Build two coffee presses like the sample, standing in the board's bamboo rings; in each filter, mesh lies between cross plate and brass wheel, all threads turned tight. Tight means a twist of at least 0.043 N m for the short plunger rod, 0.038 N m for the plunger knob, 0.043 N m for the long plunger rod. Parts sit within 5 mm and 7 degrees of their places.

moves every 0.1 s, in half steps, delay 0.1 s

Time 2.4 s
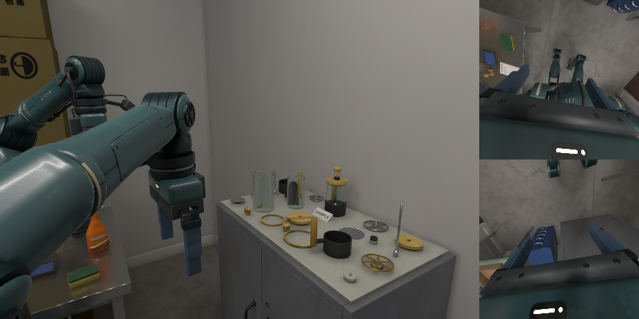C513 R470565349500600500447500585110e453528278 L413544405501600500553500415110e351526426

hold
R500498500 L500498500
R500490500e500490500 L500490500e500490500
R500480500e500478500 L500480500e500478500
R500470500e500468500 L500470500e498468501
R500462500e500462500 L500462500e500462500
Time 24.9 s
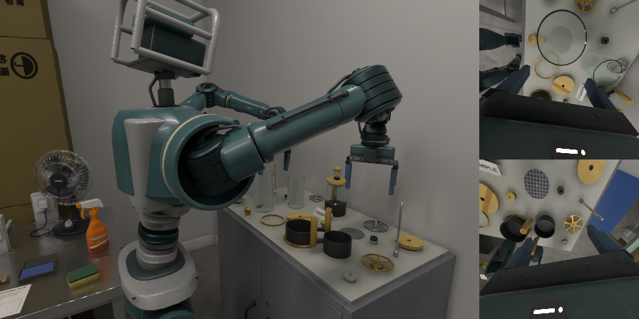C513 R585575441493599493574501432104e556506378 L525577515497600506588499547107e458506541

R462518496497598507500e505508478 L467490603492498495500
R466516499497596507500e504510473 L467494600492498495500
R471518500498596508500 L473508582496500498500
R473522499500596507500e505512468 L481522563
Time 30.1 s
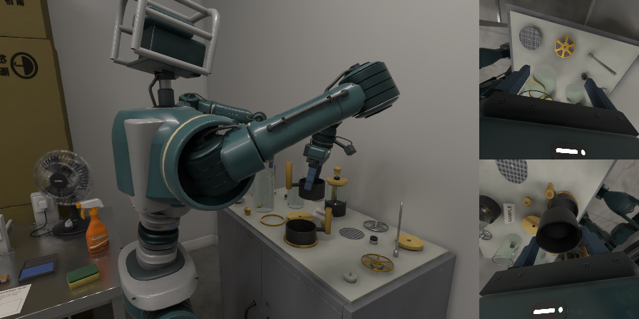C513 R546578463482598510454500411080e554505387 L516584544501600500588499548107e443514548

R443556573e485520584
R443556573501498502500e481524584
R442556572
R443556570
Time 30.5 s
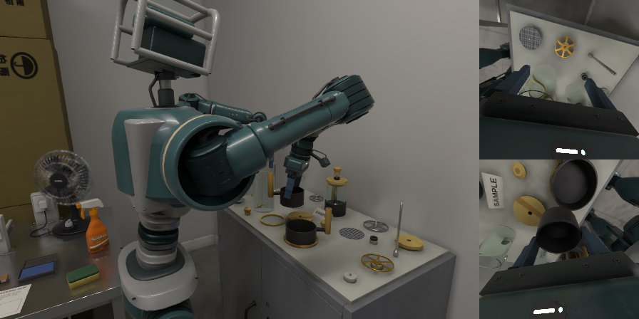C513 R534591479480598510455500411080e550511406 L516584544501600500588499548107e443514548

R448554567502500499500
R458544553
R472536537
R486538519
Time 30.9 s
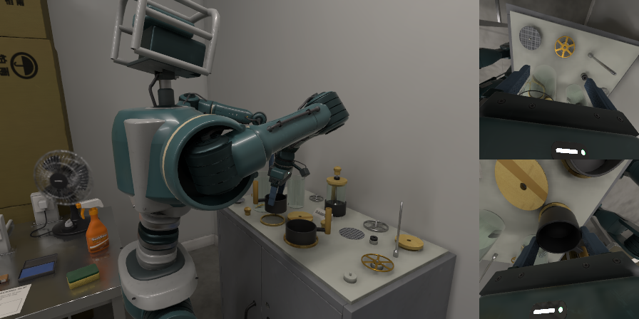C513 R523601492481598510455501411080e545518419 L516584544501600500588499548107e443514548

R496542505
R500528500
hold
hold
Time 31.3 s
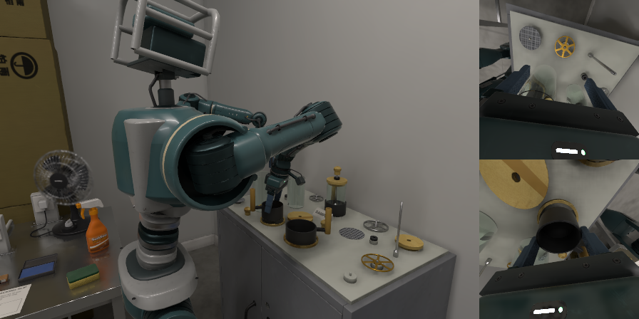C513 R522608493481598511455501411080e544522421 L516584544501600500588499548107e443514548

hold
hold
R503504498
R505508497
R503508498
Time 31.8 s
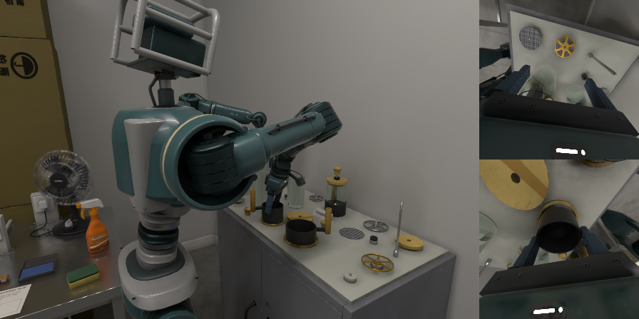C513 R523609493481598511455501411080e545522420 L516584544501600500588499548107e443514548

hold
hold
hold
R498506501
R498510501
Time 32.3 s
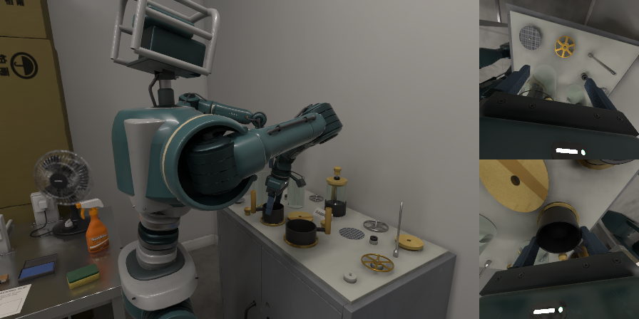C513 R523610493481598511455501411080e545523420 L516584544501600500588499548107e443514548

R500508500
hold
hold
R500504500
R500506500
